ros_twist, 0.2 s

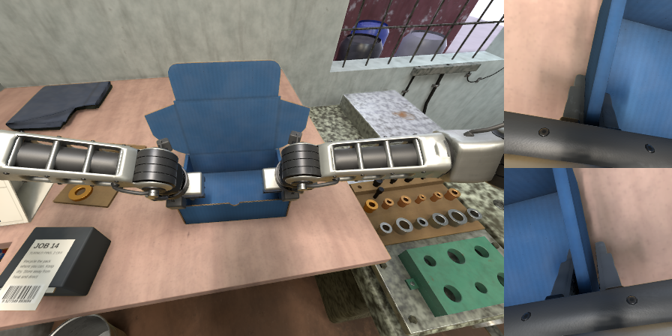R 439 -77 26, 43 2 -90, 8 -100 1, 20. L 415 163 24, 39 4 -92, 8 -100 -1, 9. Base. Head 0 49. Camera 114 0 470, 66 0 -75, 0 -100 0

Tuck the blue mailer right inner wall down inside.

right_twist: {linear: {x: 0.001, y: -0.003, z: -0.012}, angular: {x: 0.00, y: 0.00, z: 0.00}}
right_gripper: {position: 0.022}
left_twist: {linear: {x: 0.000, y: 0.000, z: 0.000}, angular: {x: 0.00, y: 0.00, z: 0.00}}
left_gripper: {position: 0.007}
cmd_vel: {linear: {x: 0.000, y: 0.000}, angular: {z: 0.00}}
head: {pan: 0.00, tilt: 0.00}
